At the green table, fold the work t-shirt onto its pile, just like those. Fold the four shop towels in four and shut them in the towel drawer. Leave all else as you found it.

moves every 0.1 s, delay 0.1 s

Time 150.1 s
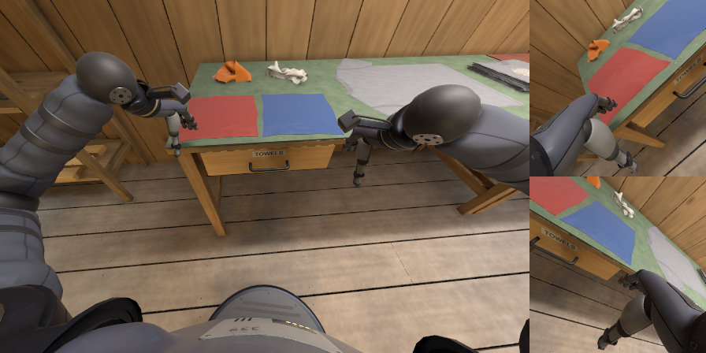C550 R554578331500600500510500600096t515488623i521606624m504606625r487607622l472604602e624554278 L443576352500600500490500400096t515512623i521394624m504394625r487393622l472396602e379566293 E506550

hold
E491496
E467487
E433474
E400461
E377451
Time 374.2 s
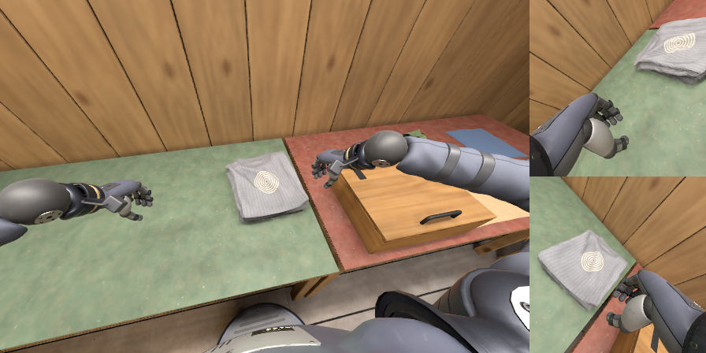C548 R544603344500600500456500590028t515525625i521568625m504568625r488569622l472571609e627555284 L413606318500600500494500400029t515475624i521432625m504431625r488431622l473429609e360557231 E488548

B500500507
B500500514
R500500500 L500500500 B500500522
R499500500 B500500528
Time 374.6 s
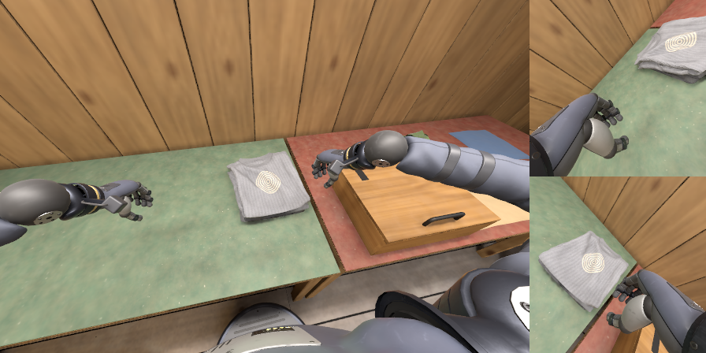C548 R544603344500600500456500590028t515525625i521568625m504568625r488569622l472571609e627555284 L413606318500600500493500400029t515475624i521432625m504431625r488431622l473429609e360557230 E488548

L499500499 B500500533
B500500539
B500500545
B500500550
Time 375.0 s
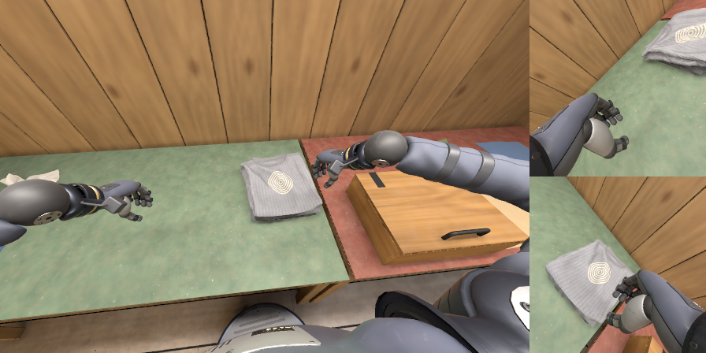C548 R544603344500600500456500590028t515525625i521568625m504568625r488569622l472571609e626555287 L413606317500600500494500400029t515475624i521432625m504431625r488431622l473429609e360557228 E488548

R499499500500499500500 B500500555
B500500560
B500500565
R499500500 B500500569
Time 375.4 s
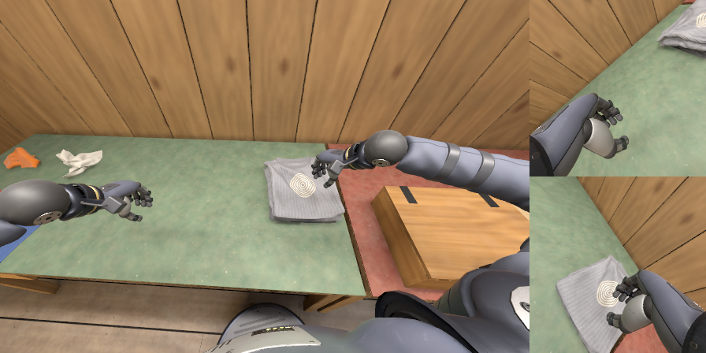C548 R544603344500600500455500589028t515525625i521568625m504568625r488569622l472571609e627555285 L413606317500600500494500400029t515475624i521432625m504431625r488431622l473429609e360557230 E488548

L499500499 B500500573
B500500576
B500500579
B500500581
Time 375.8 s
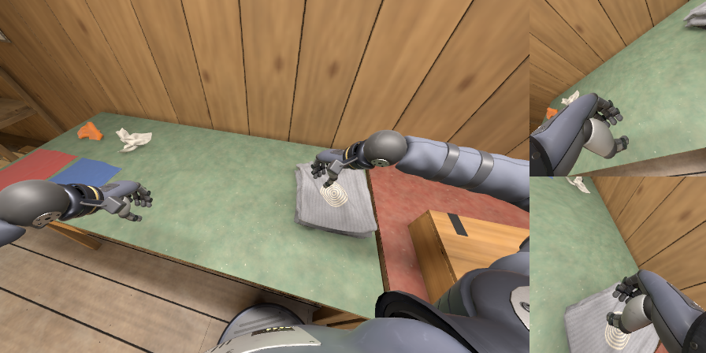C548 R544603344500600500455500589028t515525625i521568625m504568625r488569622l472571609e625555288 L413606317500600500494500400029t515475624i521432625m504431625r488431622l473429609e360557225 E488548

B500500584
B500500585
B500500587
B500500587
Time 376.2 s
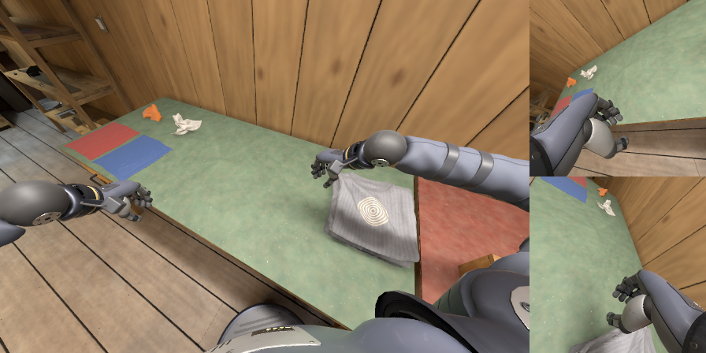C548 R544603344500600500455500589028t515525625i521568625m504568625r488569622l472571609e627555285 L413606317500600500493500400029t515475624i521432625m504431625r488431622l473429609e360557230 E488548

B500500588
B500500587
B500500587
B500500586
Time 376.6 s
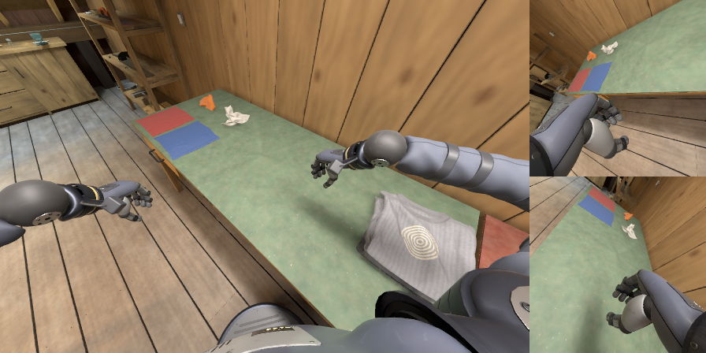C548 R544603344500600500455500589028t515525625i521568625m504568625r488569622l472571609e625555289 L413606317500600500494500400029t515475624i521432625m504431625r488431622l473429609e360557225 E488548

B500500584
B500500581
B500500579
B500500576
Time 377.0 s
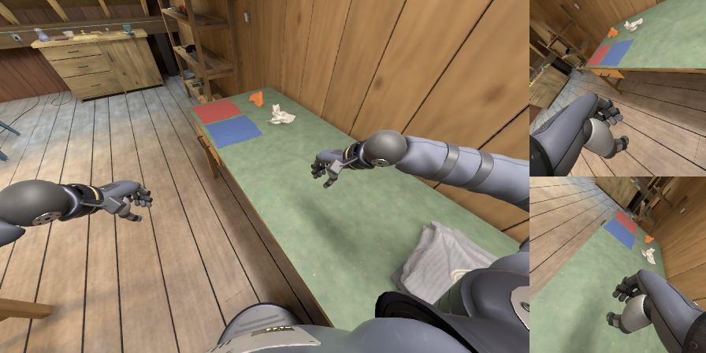C548 R544603344500600500455500589028t515525625i521568625m504568625r488569622l472571609e625555288 L413606317500600500493500400029t515475624i521432625m504431625r488431622l473429609e360557226 E488548

B500500572
B500500568
B500500564
B500500559
